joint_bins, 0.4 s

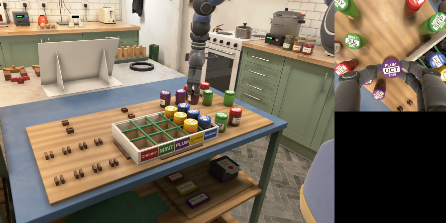R joints 16 127 -68 109 -35 20 15, 254 -892 133, 1 0 -100, 23 97 0, 39, tips 0 -31 176, 15 32 178, -15 30 178. Torso joints 711. Base. Camera 424 172 525, -5 -90 -43, -100 3 5

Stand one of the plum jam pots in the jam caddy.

121 134 162 145 112 128 151 39 128 128 128 128 128 128 128 128 128 128 128 128 128
